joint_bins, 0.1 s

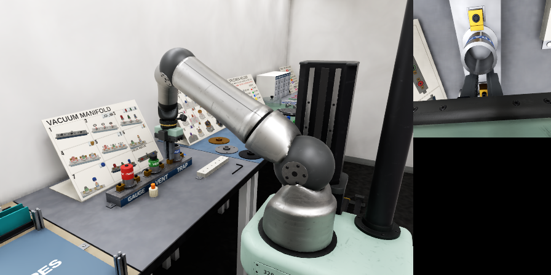R joints 93 58 -41 74 41 63 41, -225 -573 71, 4 0 -100, 1 100 0, 12. Torso joints 513. Base. Camera 582 109 494, -81 -50 -31, -53 85 -1

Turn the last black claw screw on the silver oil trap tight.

128 127 128 130 128 125 127 29 128 128 128 128
